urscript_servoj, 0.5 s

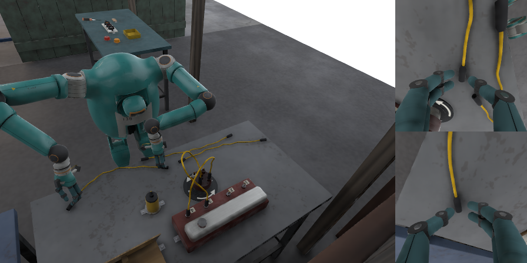R joints 109 93 -127 122 -110 49 -164, 399 -406 48, 23 -12 -97, 74 67 9, 24, tips 0 -21 146, 12 20 147, -12 20 147. L joints 87 34 -79 109 -109 91 -116, 396 34 47, 15 12 -98, -86 50 -7, 24, tips 0 21 146, 12 -20 147, -12 -20 146. Torso joints 474. Base. Camera 1148 -280 1006, -61 42 -67, 52 85 6
servoj([1.9051, 1.6167, -2.2223, 2.1316, -1.9243, 0.8598, -2.8591]) # right
rq_move(207) # right
set_thumb([0.000, -0.021, 0.146]) # right
set_index([0.012, 0.020, 0.147]) # right
set_middle([-0.012, 0.020, 0.147]) # right
servoj([1.5123, 0.5938, -1.3761, 1.9087, -1.9053, 1.5946, -2.0249]) # left
rq_move(206) # left
set_thumb([0.000, 0.021, 0.146]) # left
set_index([0.012, -0.020, 0.147]) # left
set_middle([-0.012, -0.020, 0.146]) # left
set_torso([0.474])
set_base([0.000, 0.000, 0.0000])

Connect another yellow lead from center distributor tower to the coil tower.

servoj([1.8886, 1.6185, -2.2262, 2.1253, -1.9399, 0.8440, -2.8561]) # right
set_thumb([0.000, -0.021, 0.145]) # right
set_index([0.012, 0.019, 0.147]) # right
servoj([1.5059, 0.5872, -1.3837, 1.9033, -1.9151, 1.5893, -2.0234]) # left
set_thumb([0.000, 0.022, 0.145]) # left
set_index([0.012, -0.021, 0.147]) # left
set_base([0.000, 0.000, -0.0003])
